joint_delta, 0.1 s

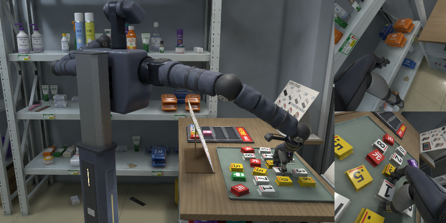R joints 99 102 -138 58 155 -60 -107, 252 -695 27, 0 0 -100, 83 55 0, 56, tips 15 11 124, 24 82 125, 6 81 126, -10 40 66, -22 39 59. L joints 25 81 8 139 81 -94 47, 384 324 329, 0 0 -100, -100 0 0, 96, tips 15 12 123, 21 -106 124, 4 -106 125, -12 -107 122, -28 -104 102. Torso joints 730. Base. Camera -928 -968 571, 79 56 -26, 58 -81 0

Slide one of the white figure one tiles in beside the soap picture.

R500500499500500500500501t500500500i500500500m500501500r500500500l501500499 L501501498500500501500500 B500500500
